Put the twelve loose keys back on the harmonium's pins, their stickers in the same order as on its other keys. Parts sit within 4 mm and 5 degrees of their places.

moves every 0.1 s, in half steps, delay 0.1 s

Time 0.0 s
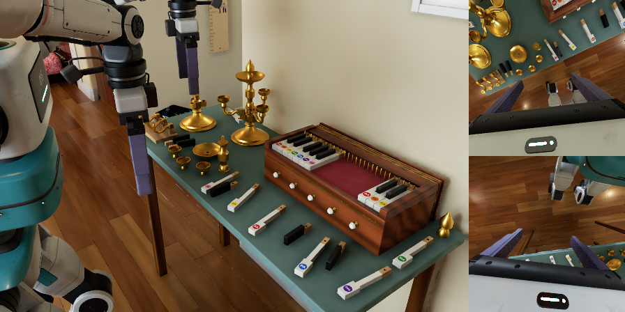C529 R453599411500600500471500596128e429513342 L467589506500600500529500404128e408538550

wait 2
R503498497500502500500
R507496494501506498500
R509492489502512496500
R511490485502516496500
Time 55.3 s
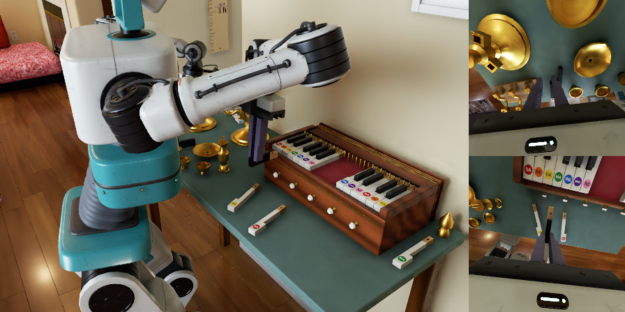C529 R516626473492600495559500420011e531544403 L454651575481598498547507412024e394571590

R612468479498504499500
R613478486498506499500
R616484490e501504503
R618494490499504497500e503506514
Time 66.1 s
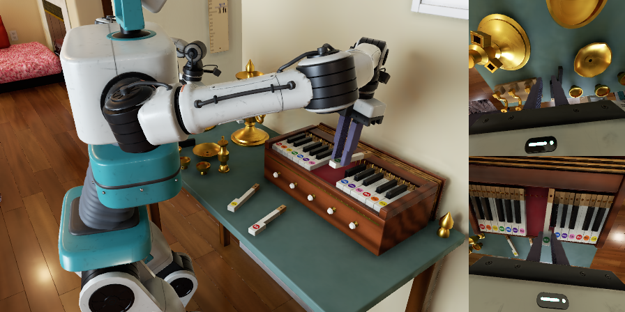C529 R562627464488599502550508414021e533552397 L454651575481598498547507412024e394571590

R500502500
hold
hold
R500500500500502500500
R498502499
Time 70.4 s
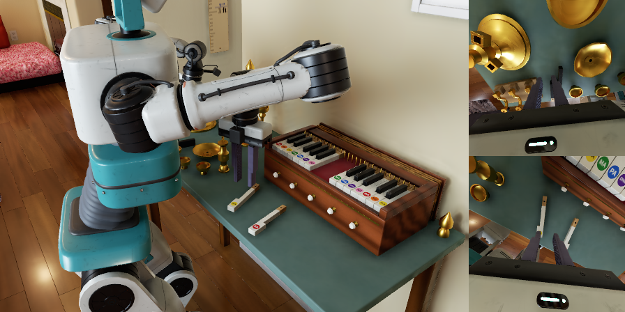C529 R500647473500600500583500445033e533553411 L454651575481598498547507412024e394571590

R478534506
R492532503e501514513
R500520500e500504504
hold
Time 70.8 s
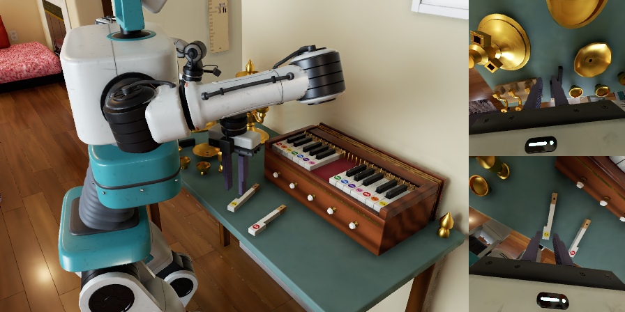C529 R497653474500600500584500446033e533555416 L454651575481598498547507412024e394571590

hold
hold
R500510500
R498520499500502500500
R498528499
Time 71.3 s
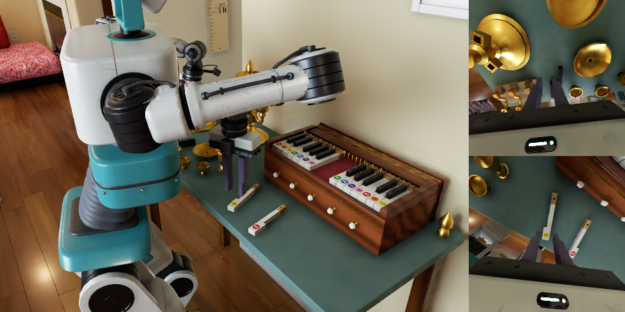C529 R497655474500600500584500446033e533557416 L454651575481598498547507412024e394571590

R500532500
R500532500
R502528501500500500467
R500518500
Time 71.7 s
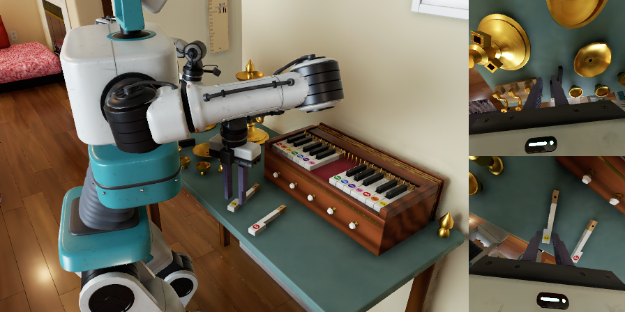C529 R497661474500600500584500445033e533560417 L454651575481598498547507412024e394571590

R500508500
R500502500
hold
hold
hold
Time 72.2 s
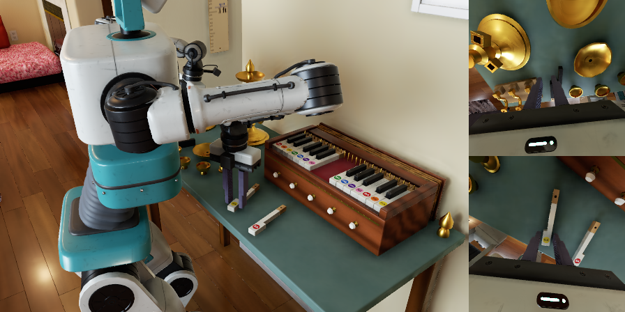C529 R497663474500600500584500445033e533562418 L454651575481598498547507412024e394571590

hold
hold
hold
R500484500
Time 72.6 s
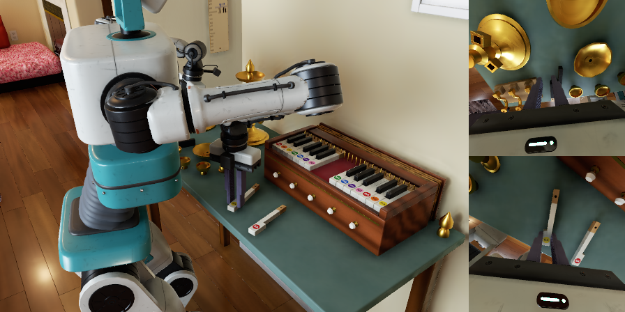C529 R497663474500600500584500445021e533562418 L454651575481598498547507412024e394571590

R500464500
R503442499
R506428496
R511422494
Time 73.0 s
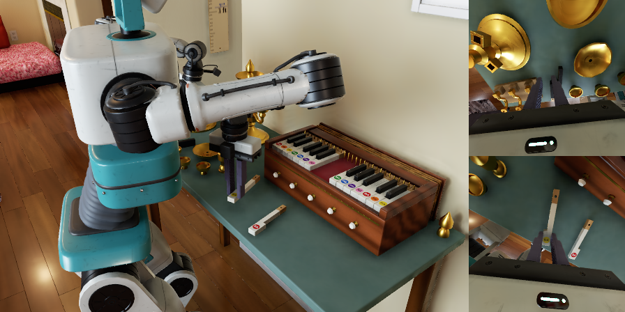C529 R498652474500600500584500445021e533555414 L454651575481598498547507412024e394571590

R517422492
R526426490e493454462
R534432487
R546440485
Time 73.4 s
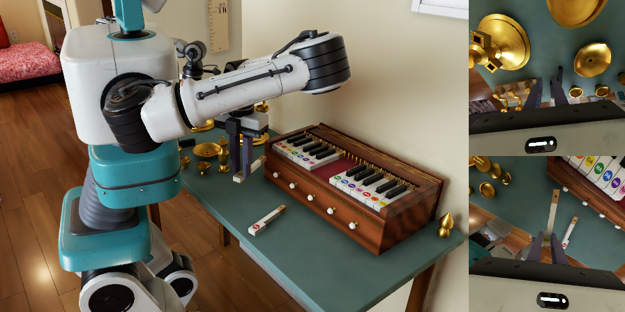C529 R503635471500600500584500445021e532545405 L454651575481598498547507412024e394571590

R557448484499502502500
R575454483499510502500
R590460483497518501500
R602470490495524502500
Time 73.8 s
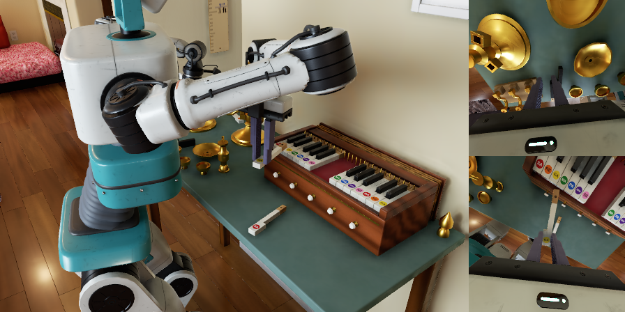C529 R516626468499600500581501441021e531543397 L454651575481598498547507412024e394571590

R610482498495528502500
R611492500495530502500
R608498502497528503500
R600504502497524501500
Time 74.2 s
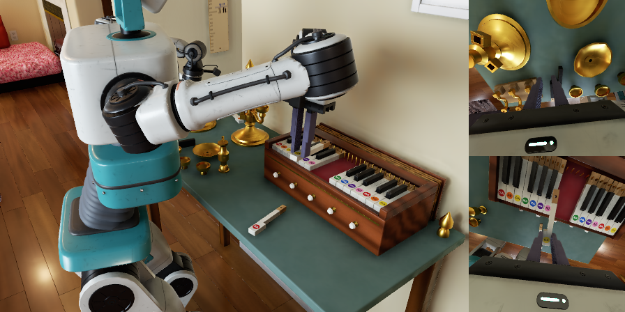C529 R543622467494600497565501424021e532546396 L454651575481598498547507412024e394571590

R589508502497520501500e505512528
R568512499498512499500e504508526
R548516499499506497500
R524518500
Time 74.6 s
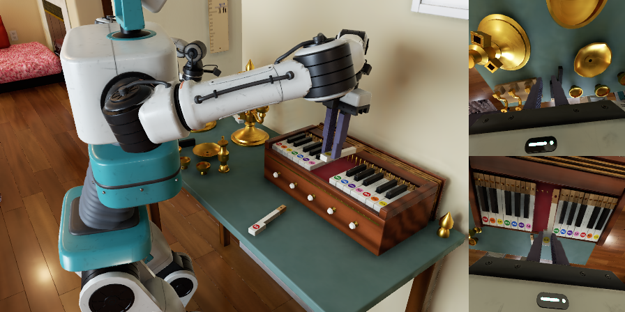C529 R558623467493600496557501418021e532548401 L454651575481598498547507412024e394571590

R506516501
R499516502
R500514500
R500508500
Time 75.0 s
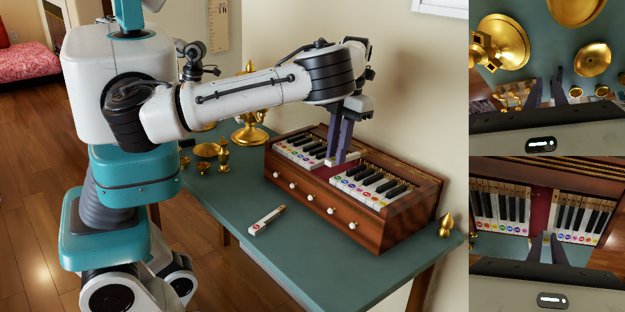C529 R559627467493600496556500417021e533550402 L454651575481598498547507412024e394571590

hold
hold
R499502502
R499504502
R499508502
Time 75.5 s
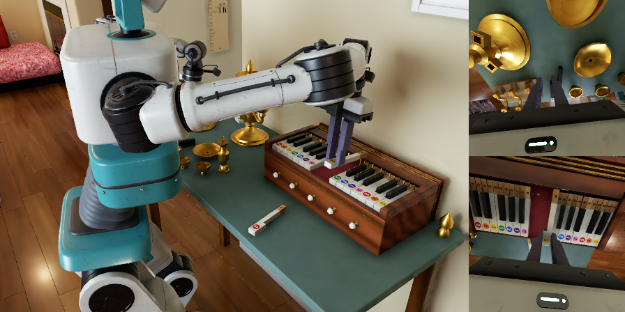C529 R559628467493600496556500417021e533551402 L454651575481598498547507412024e394571590

R500514500
R500518500
R500522500
R500522500
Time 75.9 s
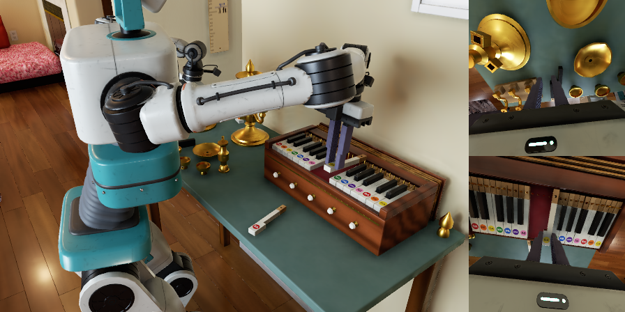C529 R559632467493600496556500417021e533553402 L454651575481598498547507412024e394571590

R501518498
R503510499
R503506499
R500502500500498500500
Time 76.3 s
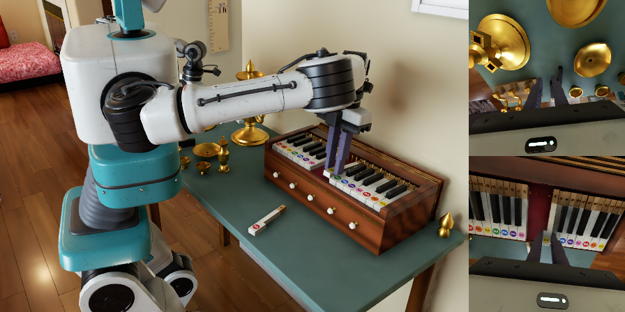C529 R559635467493600496556500417021e534554402 L454651575481598498547507412024e394571590

hold
hold
R502500501500500500510
R502500501500500500507
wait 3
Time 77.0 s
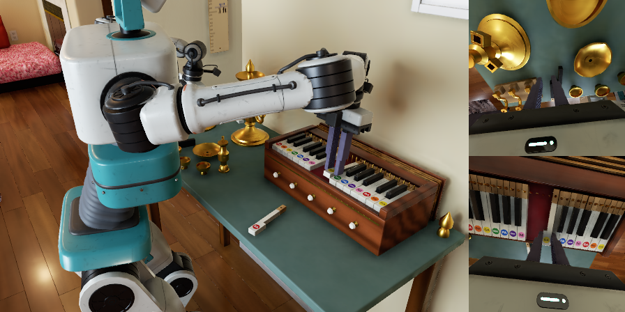C529 R559635467493600496557500418021e534554402 L454651575481598498547507412024e394571590

hold
hold
hold
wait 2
R498486499 L503488497
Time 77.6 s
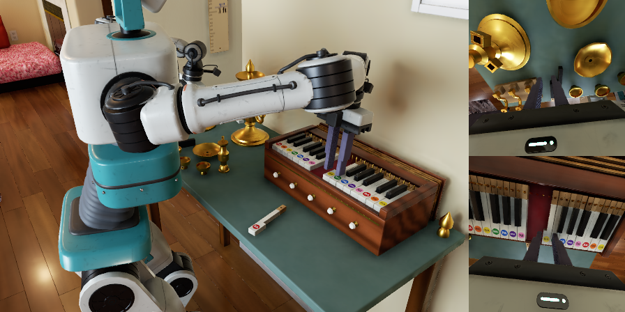C529 R560635467493600496557500418028e534554403 L454651575481598498547507412024e394571590

R499470497 L510478491498502499500
R497468486 L522476475495508498500
R494474469500502500505 L528480462493514497500
R490478443500506500500 L523492462493514497500
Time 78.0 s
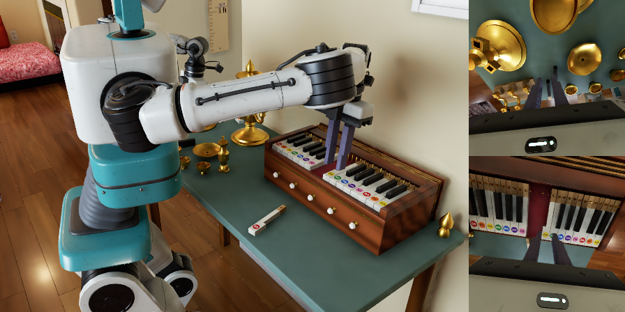C529 R559629464494600496556500417028e533551398 L458646570482598496542504409024e397570591

R485480419503508499500 L514508473493510497500
R483486399503512499500 L503524484495506498500
R483490390501518498500 L496530494
R484494386500520496500e458496392 L496520498
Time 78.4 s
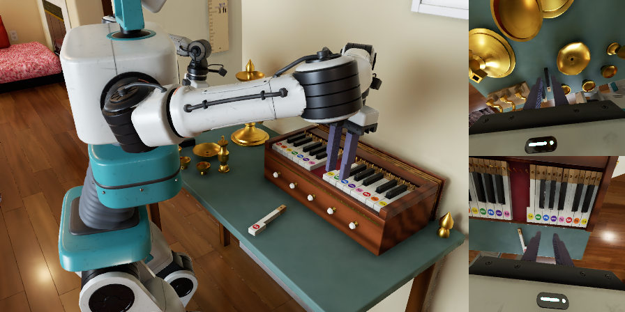C529 R555625443495600498548501412033e528549376 L459650566484598493537500407024e399570592

R482498385502520496500e448500394
R482500385502520496500 L500500500
R483502388499518497500
R484504397499516497500
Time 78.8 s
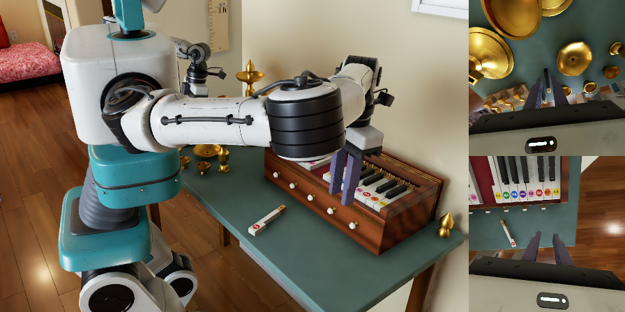C529 R552625421499600500536501407033e518550358 L459651566484598493538500407024e399570592

R485506410499512497500
R488512432500506500500
R492516453
R495524476497502501500
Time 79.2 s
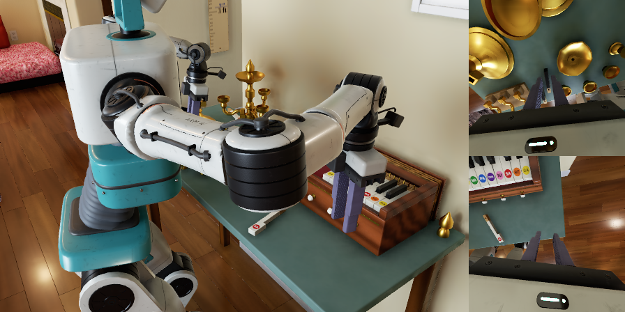C529 R549627402500600501529501404033e504557341 L459651566484598493538500407024e399570592

R499530493
R500522500
hold
hold
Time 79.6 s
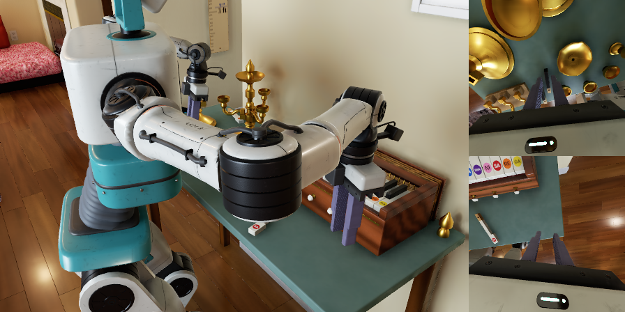C529 R549632401500600500528500404033e504558341 L459651567484598493538500407024e399570592

hold
L498510499
L498520499
L496528498
L495532498500502500500
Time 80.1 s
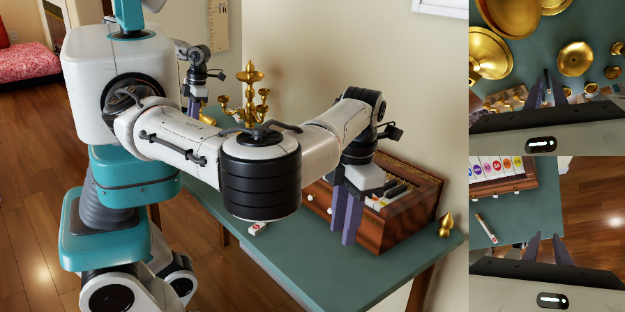C529 R549632401500600500528500404033e504558341 L459654566484598493538500407024e400570592

L494530499
L496526500500500500476
L498518499
L498508499
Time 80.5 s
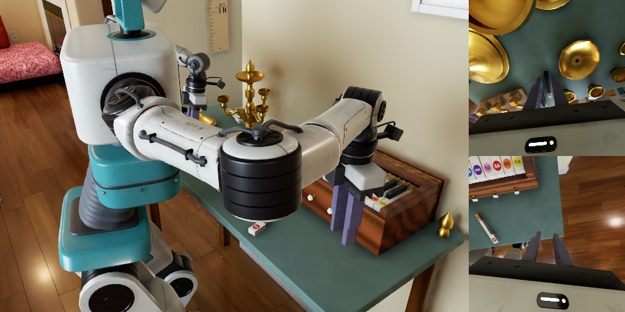C529 R549632401500600500528500404033e504558341 L458660566483598493537500407024e401570592

L500502500
hold
hold
hold
hold
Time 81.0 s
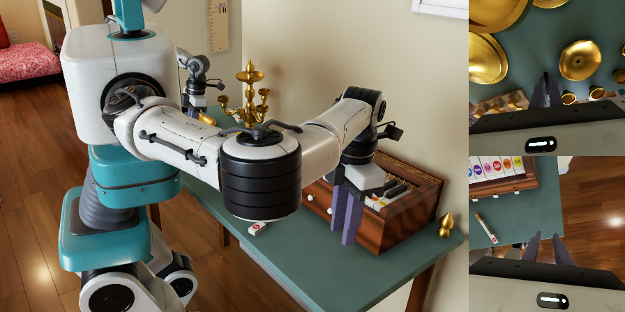C529 R549632401500600500528500404033e504558341 L458661566484598493537500407011e401570592

L502482501
L506460501
L515440496500494500500
L524428491500488500500
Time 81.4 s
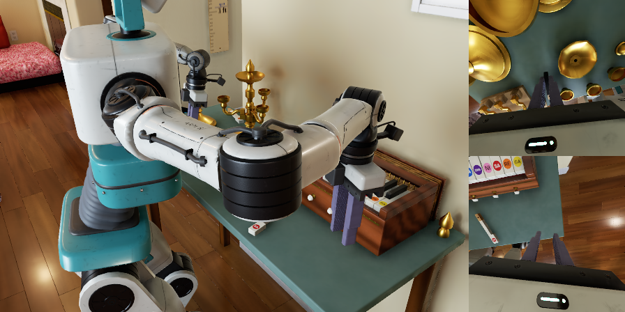C529 R549632401500600500528500404033e504558341 L458655566484598493538500407011e400570592

L530422481500478500500
L540422469500466500500
L547426457500452500500
L553432449499442502500
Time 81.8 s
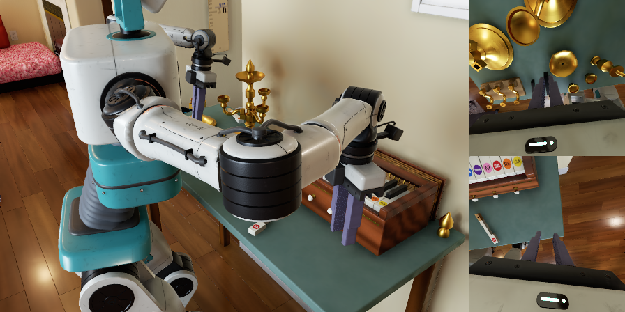C529 R549632401500600500528500404033e504558341 L468636559487599490561500421011e407568594

L554442445498436499500
L557452444498432499500e555474504
L558460442498432499500e558466501
L561464441500432500500e564466499
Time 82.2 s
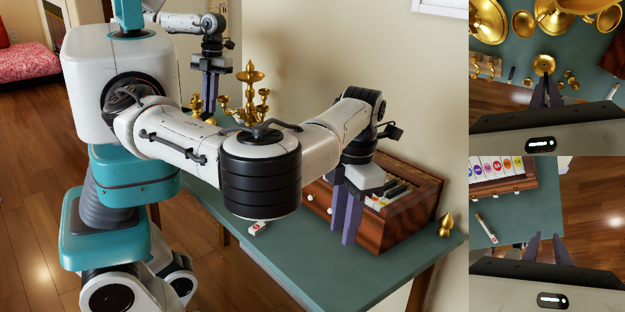C529 R549631401500600500528500404033e504558341 L480625547493599485591500459011e420562595

L563468440501432498500
L566474439499432497500
L566478439499430497500
L567484442498430499500
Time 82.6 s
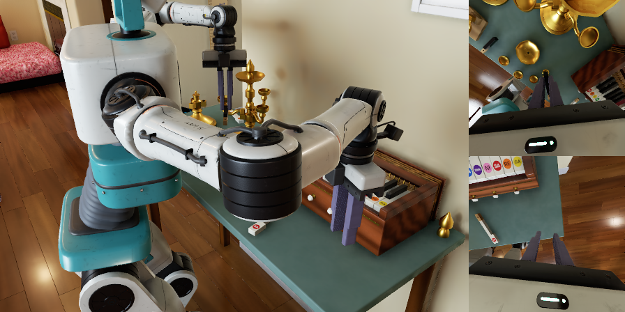C529 R549632401500600500528500404033e504558341 L494618534502599484599500510011e436555593

L569488443499432497500
L569492443501432498500e577464468
L571494443501432498500e579462460
L572498444498432499500e579470454
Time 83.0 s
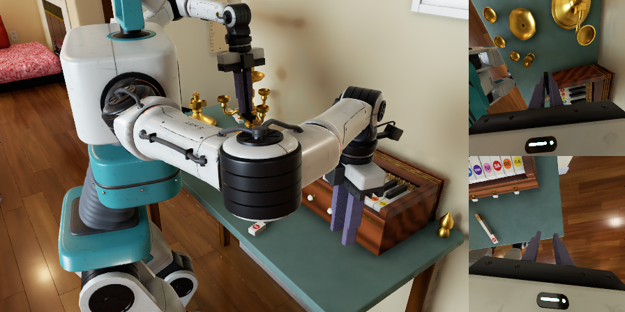C529 R549632401500600500528500404033e504558341 L508617523509599488585499553011e449550589

L572502446499432497500e577474449
L569506447501432498500e576476441
L569508447501432498500e573476434
L570508445498432499500
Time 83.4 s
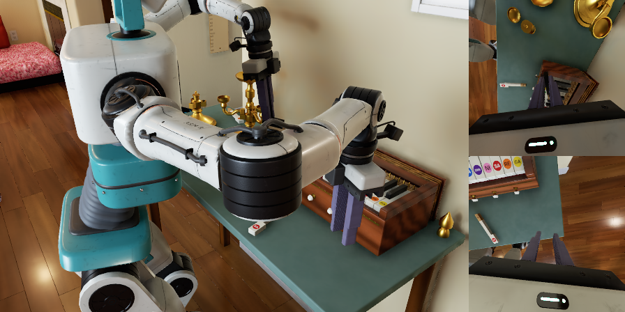C529 R549632401500600500528500404033e504558341 L525618509514599495542498591011e471542573

L568508445499432497500
L567508446501432498500
L567508446501432498500
L569508443500432500500
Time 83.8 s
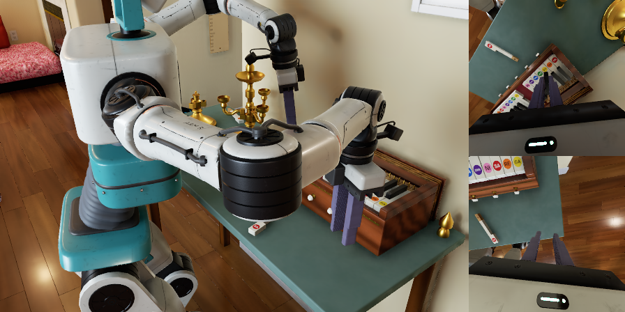C529 R549632401500600500528500404033e504558341 L540619497515599503491498600011e486540554

L574510436500436500500
L579510430501442498500
L576512431499456497500
L567512437499470497500
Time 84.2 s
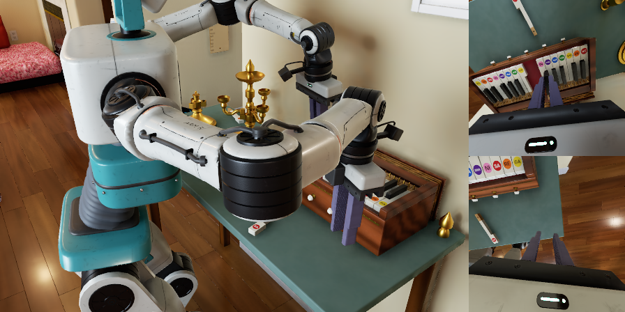C529 R549632401500600500528500404033e504558341 L557622482512599509450498587011e496546528

L553512453501484498500
L539514467501494498500
L521516483
L506516496
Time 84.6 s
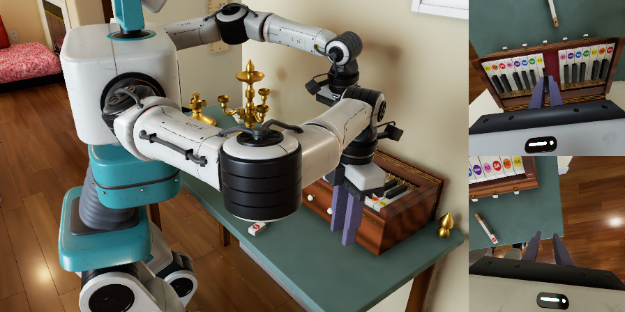C529 R549632401500600500528500404033e504558341 L565625474511599511444497582011e499553513

L501514503
L501514503
hold
hold
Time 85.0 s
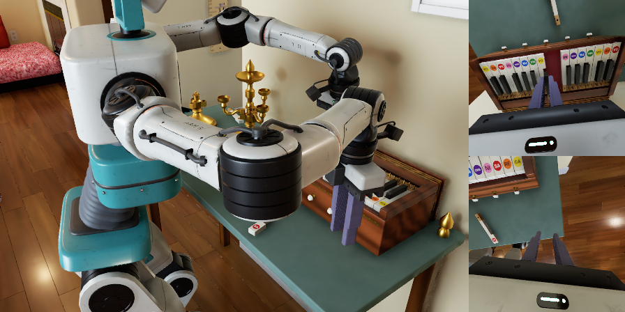C529 R549632401500600500528500404033e504558341 L566627474512599511444498583011e499554513

hold
L498500499
hold
hold
L499502502
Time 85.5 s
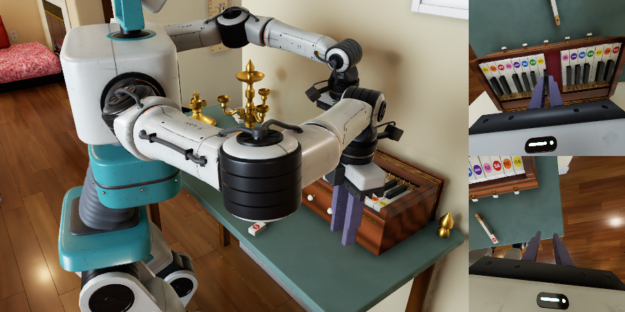C529 R549632401500600500528500404033e504558341 L565627474512599511444498583011e499554513

L499508502
L500514500500502500500
L500520500
L500524500
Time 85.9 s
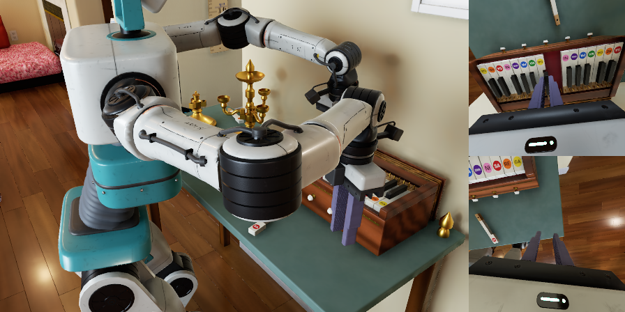C529 R549632401500600500528500404033e504558341 L565630474512599510444498583011e499554514

L500522500
L501518498500498500500
L503510499
L501506498
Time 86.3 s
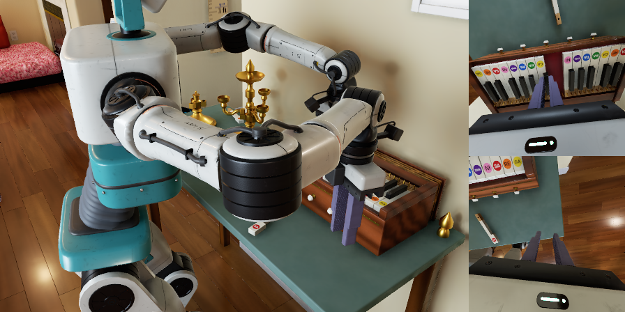C529 R549632401500600500528500404033e504558341 L565634474512599511444498583011e499557513

L500504500
hold
hold
L500502500497500501510
L500502500497500501504
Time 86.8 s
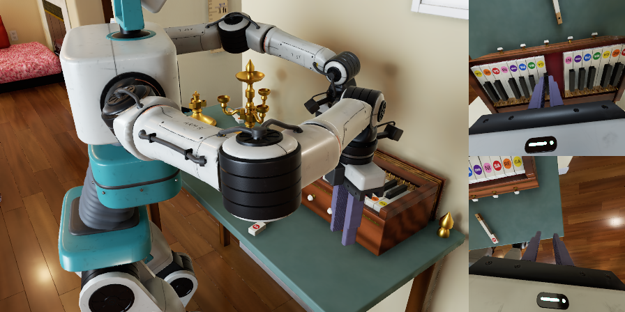C529 R549632401500600500528500404033e504558341 L565634474512599511444498583011e499557513

hold
hold
hold
hold
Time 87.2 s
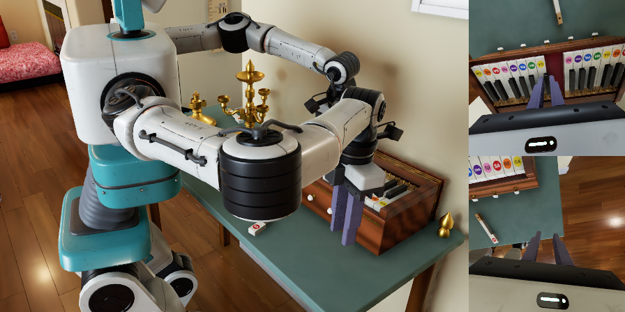C529 R549632401500600500528500404033e504558341 L566634474512599510444498583015e499557514

hold
hold
L499486502
L498472505500500500519
L488470523
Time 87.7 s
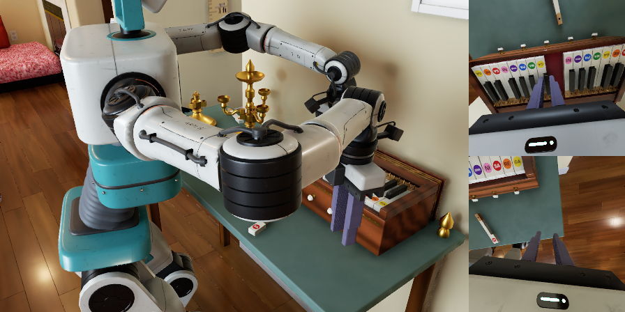C529 R549632401500600500528500404033e504558341 L565633474512599510444498583015e499557514

L473476543
L455476568
L438476587
L427474592e459450613
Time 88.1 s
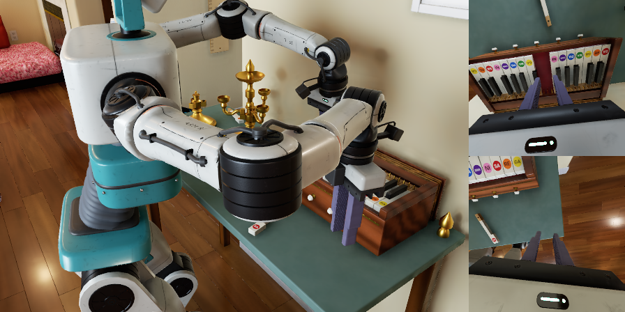C529 R549632401500600500528500404033e504558341 L560627483513599510444499583034e497549528

L420476589501496503500e448452604
L410476585501486503500
L406476579499476502500
L401476572497466503500
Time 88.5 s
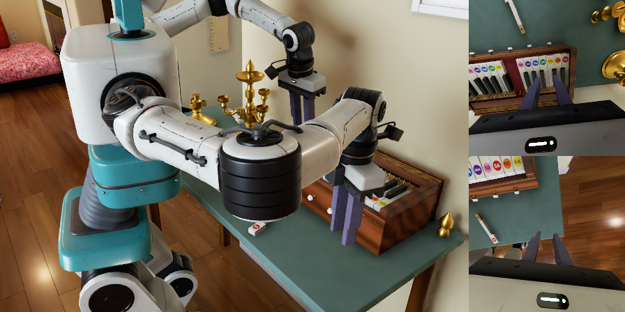C529 R549632401500600500528500404033e504558341 L540621505512599510438499579034e483537556

L396476568497458503500
L394476563497452503500
L391478559497450501500
L391478559497450501500
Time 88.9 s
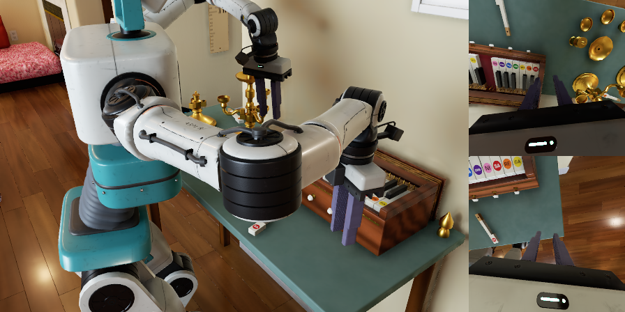C529 R549632401500600500528500404033e504558341 L520616517510599510419502559034e469533569

L392478562497450501500e401494557
L396480568497450501500e391506555
L403482573497452501500e385526554
L415486581497454501500e384546550
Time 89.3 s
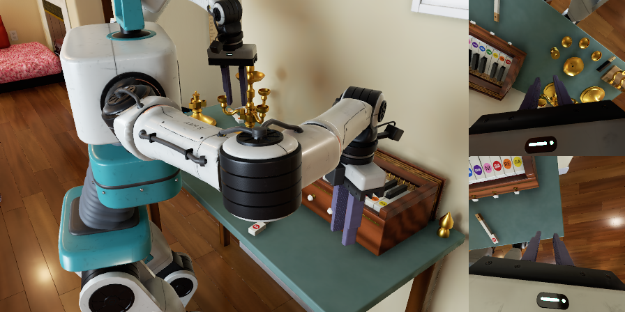C529 R549632401500600500528500404033e504558341 L494611533507599510402505521034e440535586

L429490587499454502500
L450496594500456500500
L470500603500458500500
L491506612500460500500
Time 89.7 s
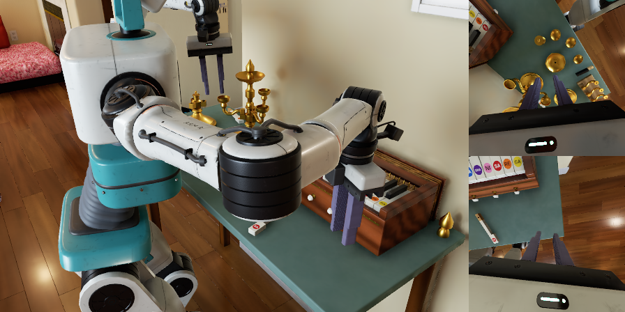C529 R549632401500600500528500404033e504558341 L480610552505599510401506488034e417551594

L508512617500462500500
L522520619502472501500
L533526619502482501500
L541534616
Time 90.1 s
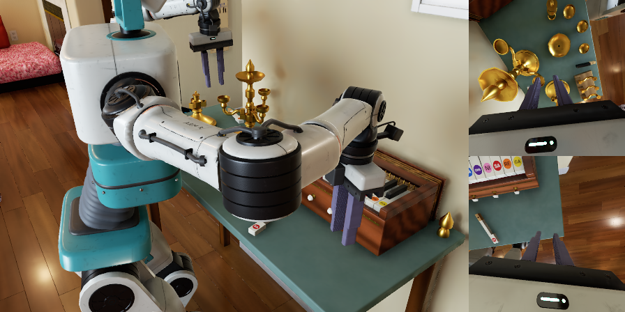C529 R549632401500600500528500404033e504558341 L483613577503599509407506465034e411560594

L545544611503496499500
L547554603504498500500
L547560597
L542566584
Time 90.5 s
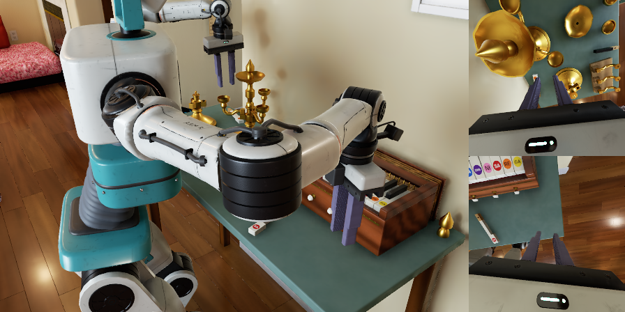C529 R549632401500600500528500404033e504558341 L491621597503599510408506462034e415559595

L536572568e540506502
L527574553e536516503
L520572539
L514570528
